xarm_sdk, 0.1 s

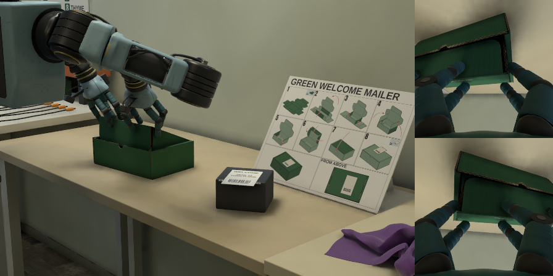R 407 -77 140, 39 20 -90, -31 95 7, 61, tips 19 -43 131, 19 34 131, -19 31 130, -19 -31 130. L 408 78 140, 39 -20 -90, 32 95 -7, 62, tips 19 42 131, 19 -36 131, -19 -31 131, -19 36 131. Base. Camera -772 -1395 524, 71 66 -23, 68 -74 -1
right.set_servo_cartesian([407.5, -77.2, 139.7, 175.3, 25.9, -163.8])
right.set_gripper_position(463)
right.move_thumb(18.8, -43.2, 131.0)
right.move_index(18.6, 33.9, 130.7)
right.move_middle(-18.6, 31.4, 130.2)
right.move_ring(-18.6, -31.5, 130.4)
left.set_servo_cartesian([408.0, 78.3, 140.0, -175.6, 25.7, 163.3])
left.set_gripper_position(468)
left.move_thumb(18.7, 41.6, 131.2)
left.move_index(18.6, -36.2, 131.0)
left.move_middle(-18.6, -31.3, 130.7)
left.move_ring(-18.6, 35.7, 131.2)
base.move(0.0, 0.0, 0.0)

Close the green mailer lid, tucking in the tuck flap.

right.set_servo_cartesian([400.9, -76.1, 120.9, 178.1, 28.0, -162.0])
right.set_gripper_position(314)
right.move_thumb(18.1, -29.2, 130.1)
right.move_index(18.6, 22.9, 129.2)
right.move_middle(-18.6, 23.4, 129.7)
right.move_ring(-18.6, -23.1, 129.4)
left.set_servo_cartesian([401.3, 77.1, 120.6, -178.1, 28.1, 161.8])
left.set_gripper_position(344)
left.move_thumb(18.6, 34.5, 131.2)
left.move_index(18.6, -29.6, 130.5)
left.move_middle(-18.6, -29.8, 130.1)
left.move_ring(-18.6, 30.1, 130.7)
